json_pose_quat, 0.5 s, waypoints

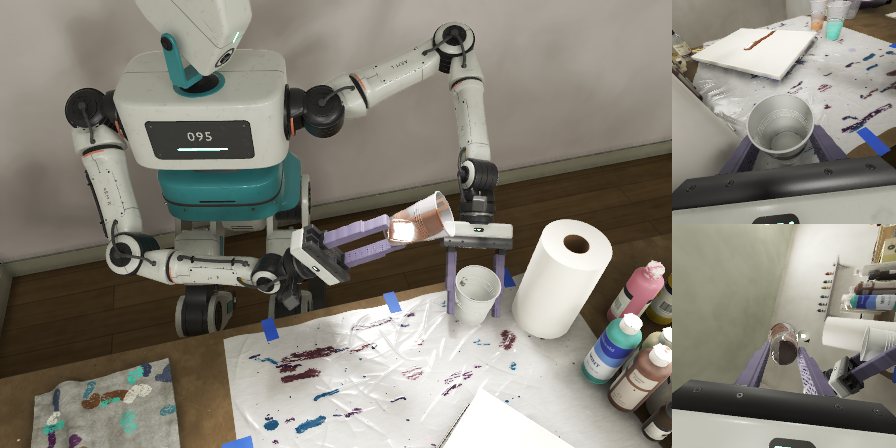R 384 359 981, 8 85 53, -4 53 -85, 50. L 417 528 795, 79 -7 -61, -9 -100 0, 74. Camera 978 268 1652, -68 0 -74, 1 100 -1
{"right": {"position": [0.384, 0.359, 0.981], "rotation": [0.874, -0.484, 0.044, 0.001], "gripper": 0.050}, "left": {"position": [0.417, 0.528, 0.795], "rotation": [0.018, 0.898, -0.040, 0.439], "gripper": 0.074}}

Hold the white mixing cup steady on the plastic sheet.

{"right": {"position": [0.384, 0.360, 0.980], "rotation": [0.873, -0.486, 0.044, 0.001], "gripper": 0.049}, "left": {"gripper": 0.072}}
